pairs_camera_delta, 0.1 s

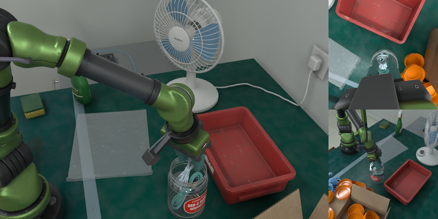R 64 119 761, 20 60 77, 77 39 -50, 31. Camera 1490, 0 -77 -64

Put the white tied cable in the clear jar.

position x=-3 y=+17 z=+11 rotation rx=+1.5 ry=+0.0 rz=+0.0 grip=-4
